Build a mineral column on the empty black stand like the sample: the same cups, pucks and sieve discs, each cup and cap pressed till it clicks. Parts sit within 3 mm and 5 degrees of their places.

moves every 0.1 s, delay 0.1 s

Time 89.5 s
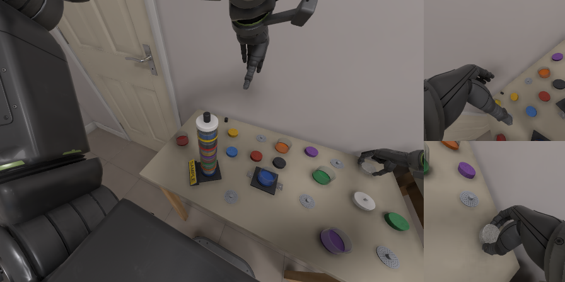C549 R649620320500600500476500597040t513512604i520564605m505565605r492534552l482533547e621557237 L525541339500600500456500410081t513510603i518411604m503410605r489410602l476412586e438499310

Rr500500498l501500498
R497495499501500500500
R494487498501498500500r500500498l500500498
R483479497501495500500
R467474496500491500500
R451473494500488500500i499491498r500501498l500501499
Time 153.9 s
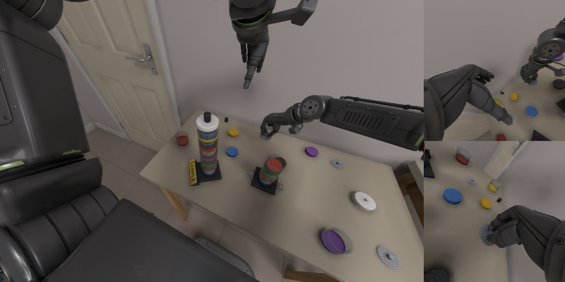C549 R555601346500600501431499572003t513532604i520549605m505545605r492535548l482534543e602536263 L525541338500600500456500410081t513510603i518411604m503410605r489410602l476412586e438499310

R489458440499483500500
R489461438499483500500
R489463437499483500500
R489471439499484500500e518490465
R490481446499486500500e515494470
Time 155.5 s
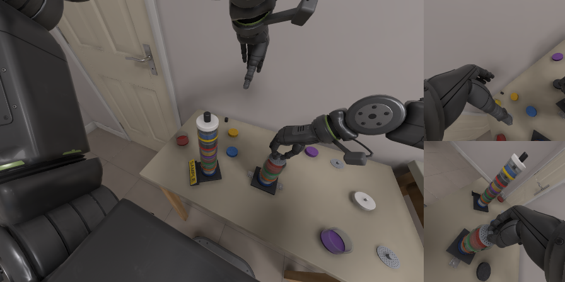C549 R548585309499600500410499544003t513532604i520549606m505545605r491536547l482535542e614529243 L525541339500600500456500410081t513510603i518411604m503410605r489410602l476412586e438499310

R499501499500500499500
R499503499
R499506499
R499508499
R500509499
R500509499i499491496
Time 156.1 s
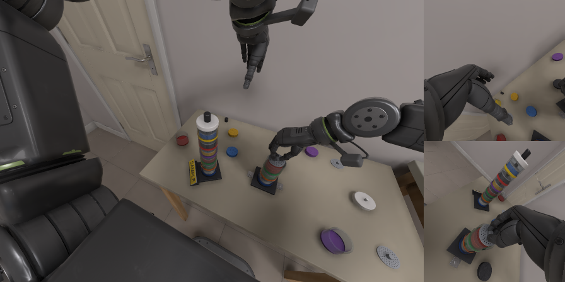C549 R548588309500600500410500544003t513532604i520549606m505545605r491536547l482535542e614530243 L525541339500600500456500410081t513510603i518411604m503410605r489410602l476412586e438499310

R500507499
R499506499
Rt501509497i498493497
Rt501507498i498494498m501498499
hold
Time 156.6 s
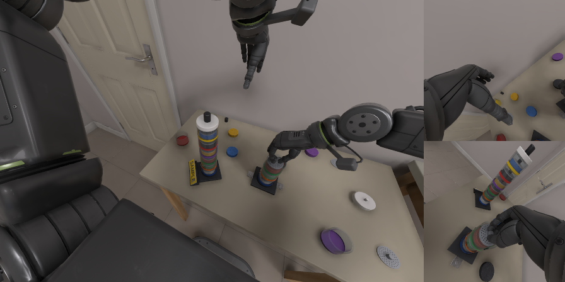C549 R548590309500600500410500544003t512531604i520548605m505545605r491536547l482535542e614531244 L525541339500600500456500410081t513510603i518411604m503410605r489410602l476412586e438499310

hold
R500499499t500504499i499497499m500499500
R500498499t500501500i500500499m499500500
Rt500499500i500501500m499501500
Rt500499500i500501500m500502500
R499498499t500498500i500502500m500502500
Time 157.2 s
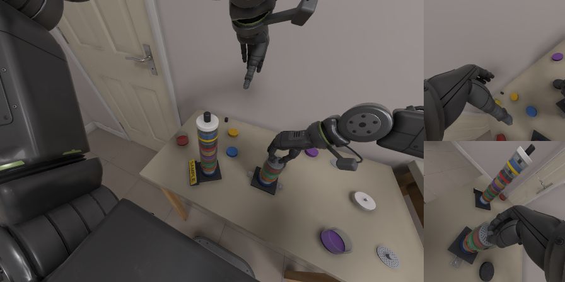C549 R548590309500600500410500544006t512530605i520550605m505547605r491536547l482535542e615531244 L525541339500600500456500410081t513510603i518411604m503410605r489410602l476412586e438499310

Rt500497500i500503500m500503500
Rm500503500
Ri500501500m500504500r500499503l501499502
Rl500499504
Rr500499506l500499503
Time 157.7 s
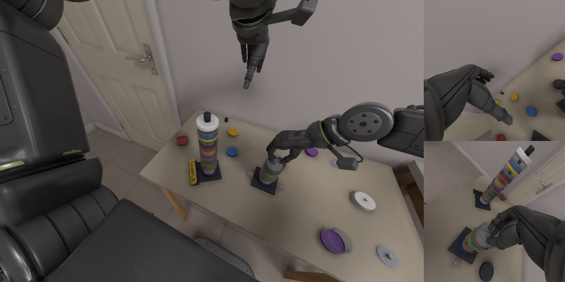C549 R548590309500600500410500544013t512527605i520552605m505551605r491535548l482534544e614531244 L525541339500600500456500410081t513510603i518411604m503410605r489410602l476412586e438499310

R500495499t501495500i500505500m500505500r500499504l500499505
R501487498500500499500t501489500i499510500m501510500r500500503
R507482490t500485500i499515500m501515500r500500502
R516483476t500483500i500517500m500517500e510495472
R527491462t500482500i500517500m500517500r500500501l501500501e517502456
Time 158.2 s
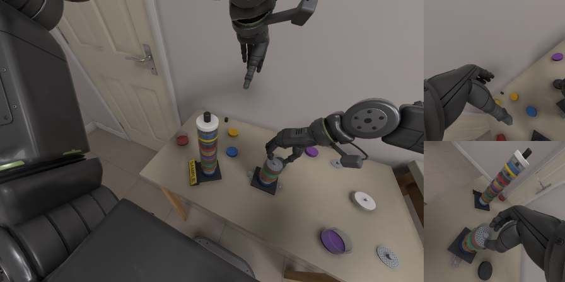C549 R550586308501600500410501544038t512514605i520565605m506565606r491534554l482533549e616529240 L525541339500600500456500410081t513510603i518411604m503410605r489410602l476412586e438499310

R535500452m500512500e521511444
R539508447i500506500r500499501e522521436
R540515445e518527434
R540519445e513530431
R539522445
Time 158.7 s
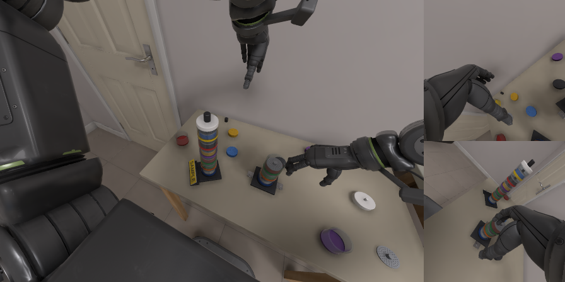C549 R564588289501600501410500544068t512499605i520580605m505580606r491534555l482533550e623537215 L525541339500600500456500410081t513510603i518411604m503410605r489410602l476412586e438499310

R538525446
R537528447
R533530452
R528531460
R519528472
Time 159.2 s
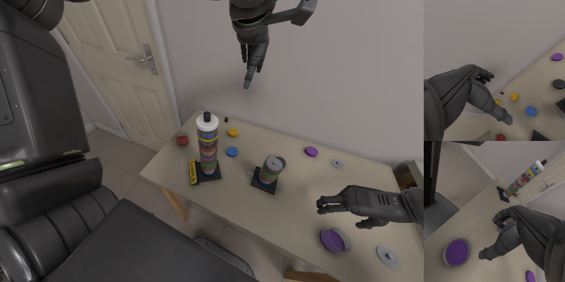C549 R579598269500600501410500544069t512499605i520580605m505580606r491534555l482533550e622552188 L525541339500600500456500410081t513510603i518411604m503410605r489410602l476412586e438499310

R512523483
R505517491
R502511496
hold
R499502500
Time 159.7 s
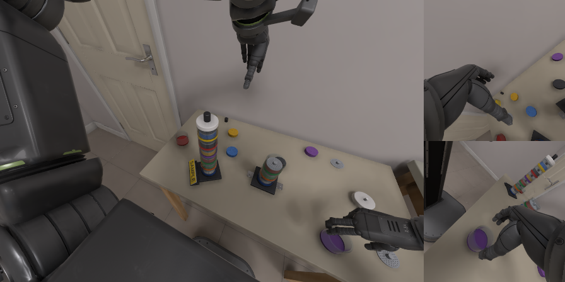C549 R583606263500600500410500544069t513499605i520580605m505580606r491534555l482533550e620555183 L525541339500600500456500410081t513510603i518411604m503410605r489410602l476412586e438499310

hold
R499500500
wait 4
R498499500
hold
hold
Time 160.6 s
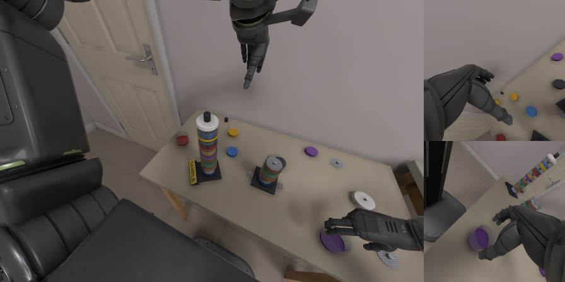C549 R583607263501600500410501544069t513499605i520580605m505580606r491534555l482533550e620555184 L525541339500600500456500410081t513510603i518411604m503410605r489410602l476412586e438499310

hold
R498513499t500502500i500497500m500498500
R498525499500499501500t500504500i500495500m500496500
R498528499t500504500i500495500m500496500
R498522499t500504500i500495500m500495500
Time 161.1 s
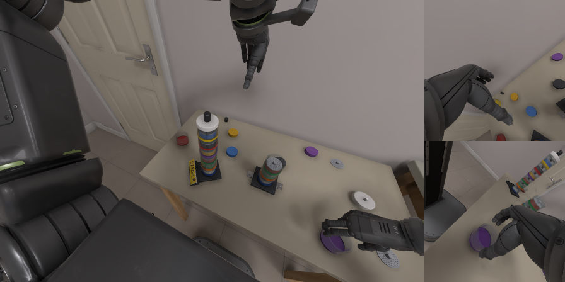C549 R583613263500600500410500543061t513502605i520575605m505576606r491534555l482533550e621555185 L525541339500600500456500410081t513510603i518411604m503410605r489410602l476412586e438499310

R499512499t500504500i500495500m500495500
Rt500504500i500495500m500495500
Rt500504500i500495500m500495500
Rt500499500i500499500m500498500
R499500500t501514499i499493499m500493498r500500499l500500499
Rt502531495i499486499m500487497r500500498l500500498
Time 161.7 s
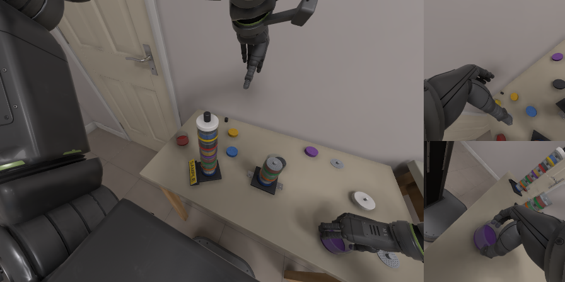C549 R583616263500600500410500543052t513506605i520569605m505570605r492534555l482533550e621556185 L525541339500600500456500410081t513510603i518411604m503410605r489410602l476412586e438499310

Rt503542489i498480497m499481495r500500497
Rt503540489l501500498
Rt504541487i498478495m500479494r500500498l501500498
Rr500500498
Rr500500498l500500498
hold
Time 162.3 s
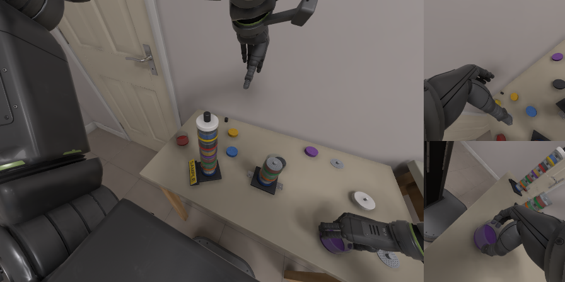C549 R583616263500600500410500543049t513508605i520569605m505569605r492533551l483533546e621556185 L525541339500600500456500410081t513510603i518411604m503410605r489410602l476412586e438499310

R498495500r500500498l500500498
R497487502
R494476507
R489466513r500501499l500501499
R483458521
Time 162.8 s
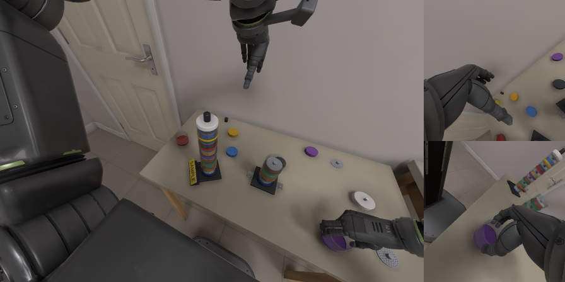C549 R582610265500600500410500543049t513508605i520569605m505569605r492534549l482533544e621554187 L525541339500600500456500410081t513510603i518411604m503410605r489410602l476412586e438499310

R478453527
R474452532500501500500
R471454536r500501499l500501499
R468457539
R466461542e499465557
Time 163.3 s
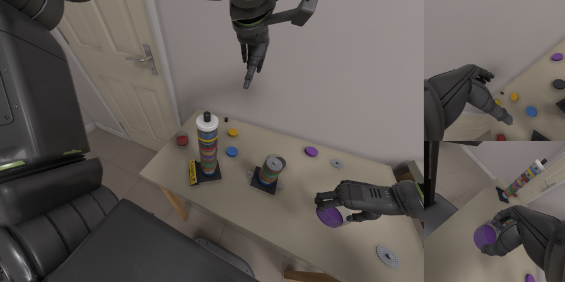C549 R572591278500600499410500544049t513508605i520569605m505569605r492535548l482535543e624544203 L525541339500600500456500410081t513510603i518411604m503410605r489410602l476412586e438499310

R464465544e494464559
R463469546501500500500r499501499e489465560
R462474548e485470561
R461479550e481475562
R463486548e479481558
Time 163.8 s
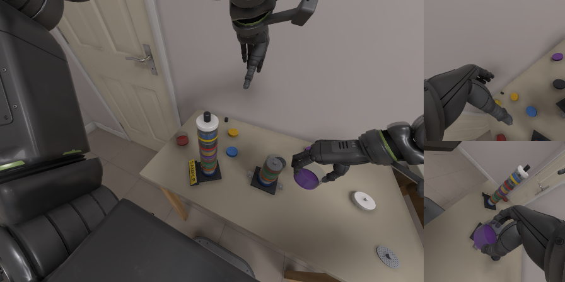C549 R557579297500600499410501544049t513508605i520569605m505569605r491536547l482535543e620531228 L525541339500600500456500410081t513510603i518411604m503410605r489410602l476412586e438499310

R467493542e479487550
R475501531e483494537
R485507518e490499522
R494510508
R499509502
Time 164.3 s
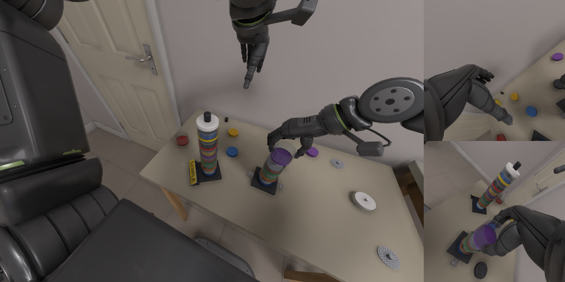C549 R548579309500600500410500544049t513508605i520569605m505569605r491536547l482535543e614527242 L525541339500600500456500410081t513510603i518411604m503410605r489410602l476412586e438499310

hold
R500503499
hold
hold
hold
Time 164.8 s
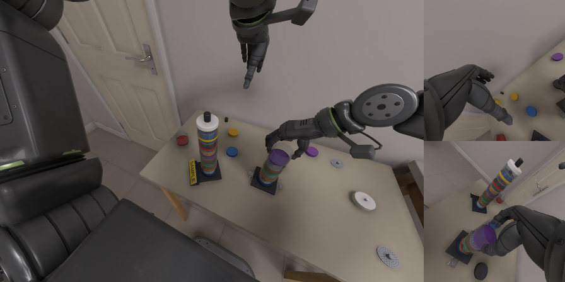C549 R548581309500600500410500544049t513508605i520569605m505569605r491536547l482535543e614528242 L525541339500600500456500410081t513510603i518411604m503410605r489410602l476412586e438499310

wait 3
R500499499
hold
hold
R499501498
R499504498
R499507498
R499508499
R499508499
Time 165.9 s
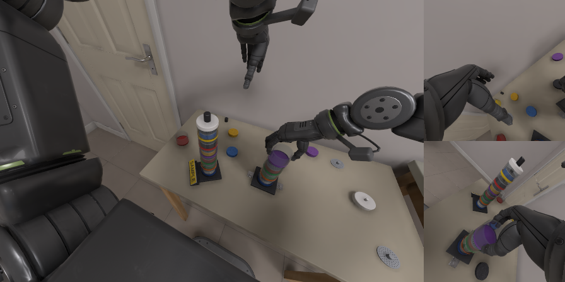C549 R548583309500600500410500544049t513508605i520569605m505569605r491536547l482535543e614529243 L525541339500600500456500410081t513510603i518411604m503410605r489410602l476412586e438499310

R499506499
R500504499
hold
hold
hold
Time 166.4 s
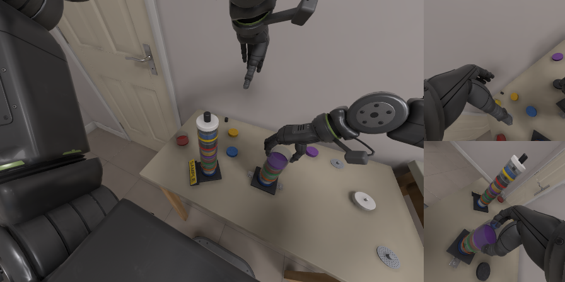C549 R548584309500600500410500544049t513508604i520569605m505569605r491536547l482535543e615530243 L525541339500600500456500410081t513510603i518411604m503410605r489410602l476412586e438499310

R499501499
R499502499
R499503499
R499504499
R500505499
R500506499
R500507499
R500508499m499480496
R500509499
hold
R501510500i498479496m500480494
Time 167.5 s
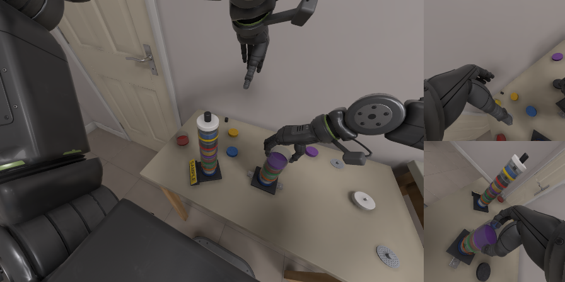C548 R548585310500600501410500544048t512508604i520568605m504568605r491536547l482535543e615530244 L525541339500600500456500410081t513510603i518411604m503410605r489410602l476412586e439499311

R501510499
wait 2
R500504499
R500499499
R500499499
R500499499
hold
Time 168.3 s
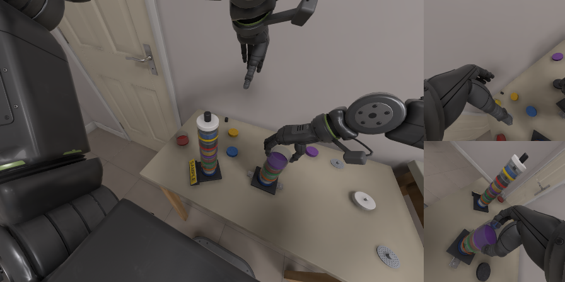C549 R548585309500600500410500544048t512508604i520568605m504569605r491536547l482535543e615530243 L525541339500600500456500410081t513510603i518411604m503410605r489410602l476412586e438499310

hold
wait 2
R499499499t501522497i499489499m500489498
R499497499t499500500i500499500m500499500
Rt500499500i500501500m500501500
Rt500499500i500502500m500501500
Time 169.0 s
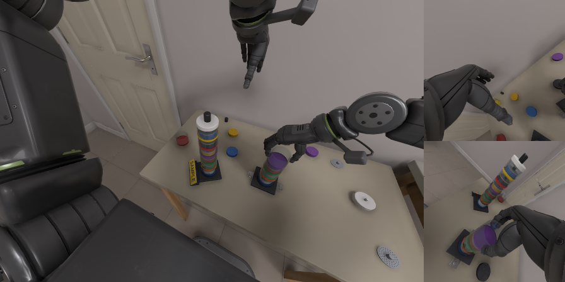C549 R548584309500600500410500544052t512505604i520570605m504570605r491536547l482535543e615530243 L525541339500600500456500410081t513510603i518411604m503410605r489410602l476412586e438499310

R500498499t500499500i500502500m500502500
Rt500499500i500502500m500502500
Rt501493499i500507500m500508500r500500502l500499503
Rt501493500i500508500m500509500r500499503
Rt500496500i500505500m501506500r500498506l501498503
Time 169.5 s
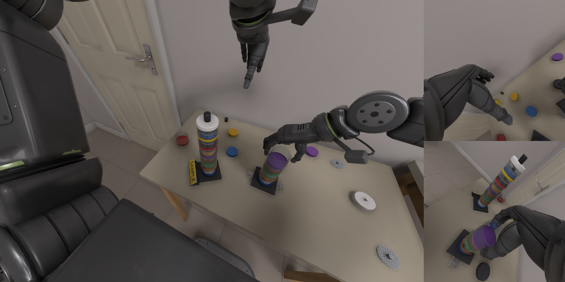C549 R548584309500600500410500544066t513499604i520577605m504578605r491535549l481534545e615530243 L525541339500600500456500410081t513510603i518411604m503410605r489410602l476412586e438499310

Rt500500501m501501500l501499504
Rt500502500r500500503l500500503
Rr500500502l500500502 Li501500500r500507501l500501501
Rt500501500l500500501 Lm501500500r500532497l501517506
Rr500500502l501500501 Li502500500m502500500r501553476l505544499
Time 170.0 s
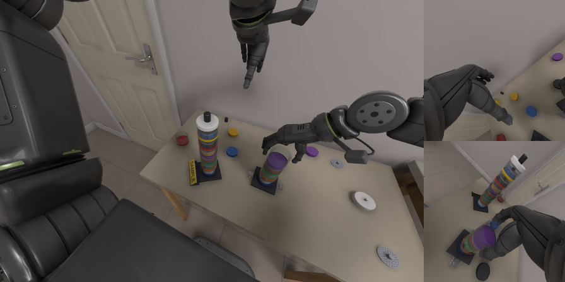C549 R548584309500600500410500544067t513500604i520579605m505579605r491534554l482533549e615530243 L525541339500600500456500410081t513510603i518411604m504410605r489423603l477417588e438499310

Rl501500501 Lr502545460l506552476
Lr501521460l504533460
Ll501509469
Lr500500494l500500487
Lr500500498l500500496
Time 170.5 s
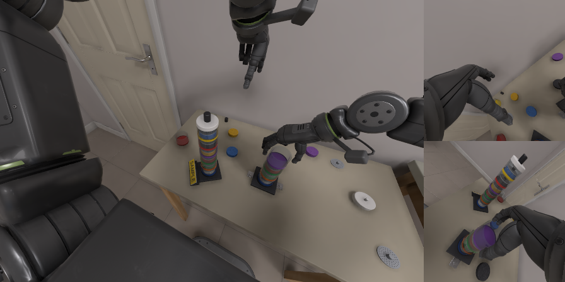C549 R548584309500600500410500544067t512500604i520579605m505579605r491534555l482533550e615530243 L525541339500600500456500410081t513511603i520411604m505410605r491467558l482467553e438499310

R499494499 L499503501t500495501i500508501m500506500r500499498l500500497
R499485499e498492498 L499510506t500489501m500511500
R505477502500503500500e498489495 L499521512t500492501i500506500m500511500
R514474506500509500500 L499533517t500495500i500505500m500505500
R526481512500516500500 L500544522t500496500i500502500
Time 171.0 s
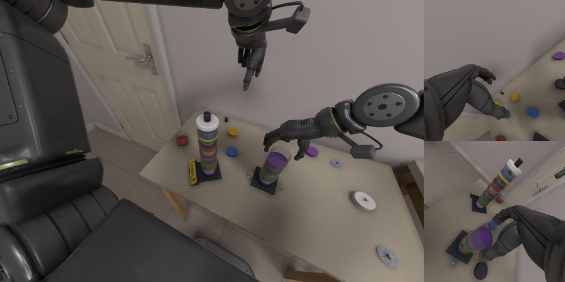C549 R549578310500600500412500547067t512500604i520579605m505579605r491534555l482533550e614527241 L525546342500600500456500410067t513501605i520421605m505422605r491466556l482467550e438501312

R537495517500521500500 L500552525t500482501i500509501m500508500r500500498l501500499e505519519
R544510521500524500500 L500558527t500496500i500502500m500502500r500501500l501500500e507521520
R546523521500525500500 L500560527t500503500e508522520
R541529519500524500500 L499561526m500497500r500500501e507531524
R533532515500521500500 L499561525e507536525
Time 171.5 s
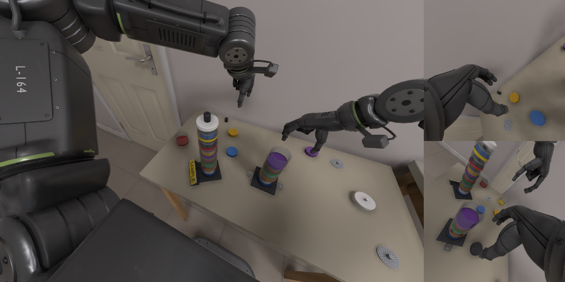C549 R566582318499600500431500572067t512500604i520579605m505579605r491534555l482533550e616528237 L525569353500600500456500410060t513497605i520424605m505424605r491467556l482467550e440510320

R522529510501517499500 L499562525e507540525
R512523505501512499500 L499562525e507543524
R505515502501508499500 L499562525e508544522
R501508500 L499563523e510541519
L499559521
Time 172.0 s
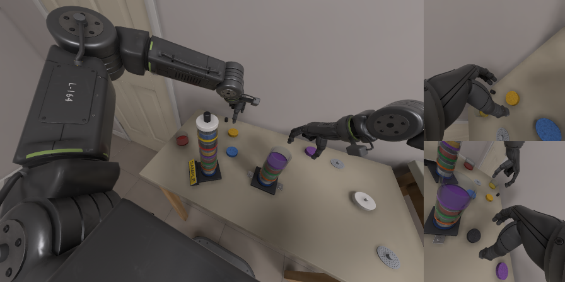C549 R572591321500600500444500583067t512500604i520579605m505579605r491534556l482533550e617529237 L525595363500600499456499410062t513498605i520424605m505423605r491466556l482467550e443527329

R500501499500500500500 L499552516e508537513
L499540511e505534510
L499529506
R499499499 L499519503
L500511500
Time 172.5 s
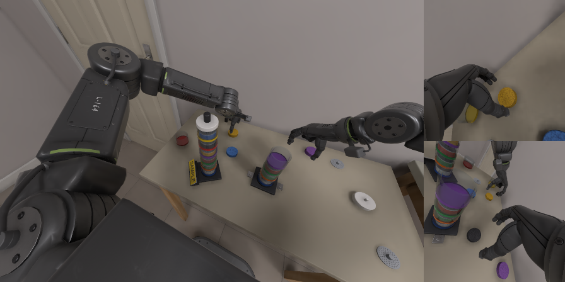C549 R572591321500600500444500583067t512500604i520579605m505579605r491534556l482533550e617529237 L525611368500600500456500410062t513498605i520424605m505423605r491466556l482467550e445538333

L500505500
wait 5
L499499499
hold
hold
L499509499t500498500i500505500m500505500
L499518499
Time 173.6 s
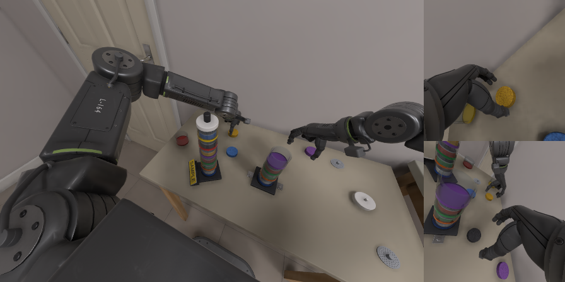C549 R572591321500600500444500583067t512500604i520579605m505579605r491534556l482533550e617529237 L525613369500600500456500410062t513498605i520424605m505423605r491466556l482467550e445540333

L499521499t500498500i500505500m500505500
L499517499t500498500i500505500m500505500
Li500505500m500505500
Lt500498500i500505500m500505500
L500501499t500498500i500505500m500505500
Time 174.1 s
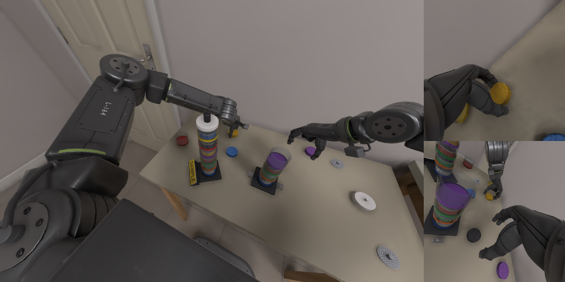C549 R572591321500600500444500583067t512500604i520579605m505579605r491534556l482533550e617529237 L525619368500600500456500410050t513495605i520433605m505432605r491466556l482467550e446543334

Lt500498500i500505500m500505500
Lt500497500i500505500m500505500
Li500505500m500505500
Lt500502500i500501500m500505500
Lt500497499i500502499m500502499r500500499
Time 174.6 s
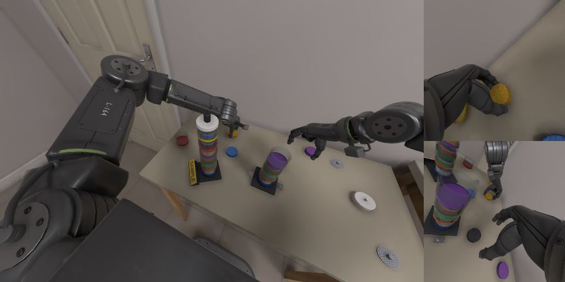C549 R572591321500600500444500583067t512500604i520579605m505579605r491534556l482533550e617529237 L525620369500600500456500410042t513494605i520439606m505439606r491466556l482467550e446543334

Lt500488499i499504499m500503498r500500498l500500498
Lt501480498i499508498m500506497r500500497
Lm500507498l501500498
Lt501481498i499511498m500510498r500500498l501500498
L500495500r500500498
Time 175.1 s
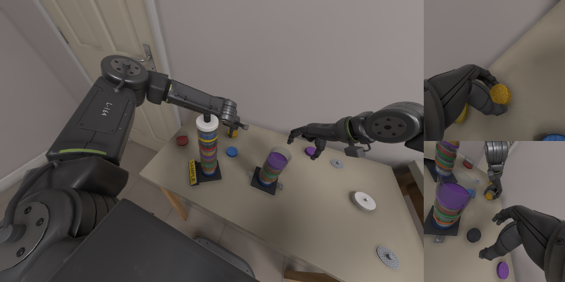C549 R572591321500600500444500583067t512500604i520579605m505579605r491534556l482533550e617529237 L525620369500600500456500410040t513492604i520439605m505439605r492466553l483467548e446543334

L500487502501501500500r500500498l500500498
L502474502t501480497r500500498l500500498
L504461501e500479496
L507451493500501500500r500500498l500499498e499472494
L510446482e501469493
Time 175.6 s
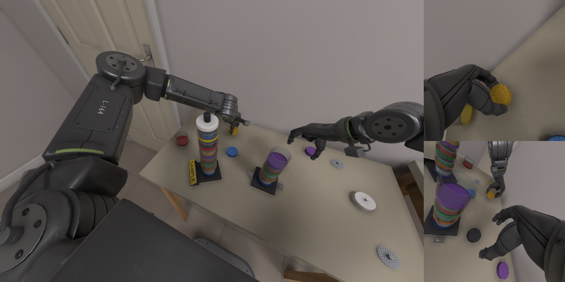C549 R572591321500600500444500583067t512500604i520579605m505579605r491534556l482533550e617529237 L526611369500600501455501411040t512492604i520440605m505440606r492467550l482467545e446538333

L512445470500501500500e502470492
L514448460t502480498r500499499l500499499e504470491
L515453452
L516458447
L517462444
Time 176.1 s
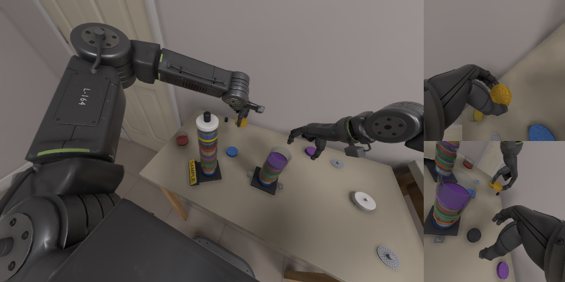C549 R572591321500600500444500583067t512500604i520579605m505579605r491534556l482533550e617529237 L531591356500600501454501411040t513492605i520440605m505440606r492466548l482465543e447525329

L518466442r500499499
L519470440e525472488
L520473439e531464481
L522477438e536457473
L524481438e540457468
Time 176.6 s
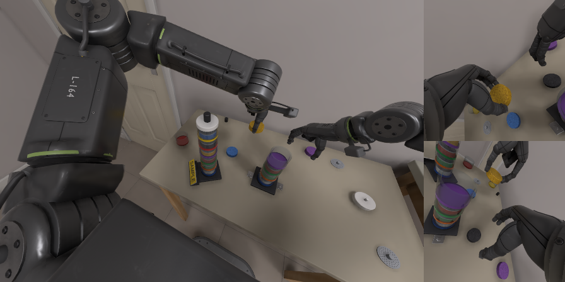C549 R572591321500600500444500583067t512500604i520579605m505579605r491534556l482533550e617529237 L539578333500600501454501411040t513492605i520440605m505440606r492465547l482465543e456513323

L524486441499499500500e541463467
L522490449e538469467
L517497462499499500500e531480475
L510503477
L504506489
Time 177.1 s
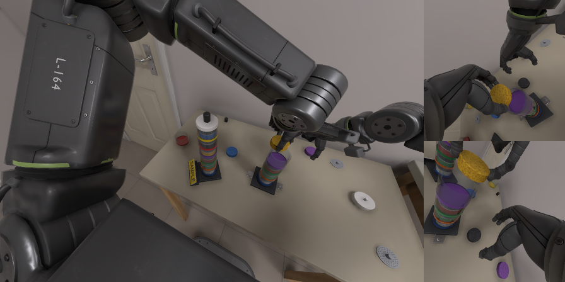C549 R572591321500600500444500583067t512500604i520579605m505579605r491534556l482533550e616529237 L548574312500600501455501410040t513492605i520440605m505440606r492465547l482465543e470501312

L501506496500500500500
L499504499
L499502499
hold
hold
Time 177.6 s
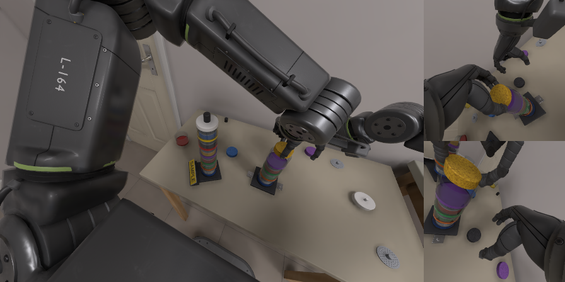C549 R572591321500600500444500583067t512500604i520579605m505579605r491534556l482533550e617529237 L549576310500600501456500410040t513492605i520440605m505440606r492465547l482465543e472501311

hold
hold
hold
L498500500
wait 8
L499501499
L499503499
L498505499
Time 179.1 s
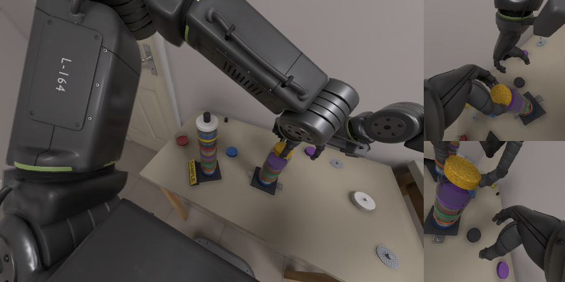C549 R572591321500600500444500583067t512500604i520579605m505579605r491534556l482533550e617529237 L548576310500600501456500410040t513492605i520440605m505440606r492465547l482465543e472501312

L498506499
L499506500499499499500
L499505500
hold
L498501499500500500500
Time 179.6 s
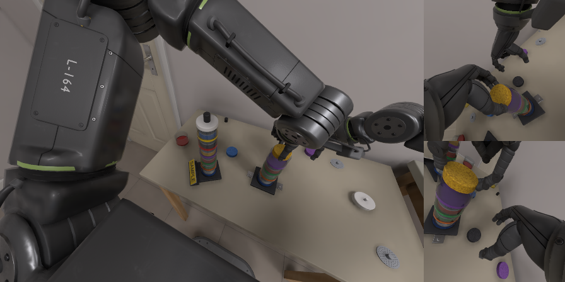C549 R572591321500600500444500583067t512500604i520579605m505579605r491534556l482533550e617529237 L548579311500600500456500410040t513492605i520440605m505440606r492465547l482465543e473502312

hold
hold
hold
hold
L499499500t500490499i500505499m500505498
L499498500t500501500i500501500m500501500
